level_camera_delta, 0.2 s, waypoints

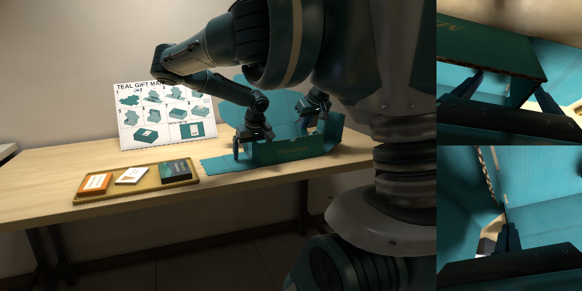R 301 299 1014, -16 83 53, -96 -2 -27, 3. L 90 363 919, -8 95 32, -97 0 -24, 106. Base. Camera 380, -3 33 94, 100 8 0

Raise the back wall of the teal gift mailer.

R503517489494500498497 L496521496500498500501 B500500500
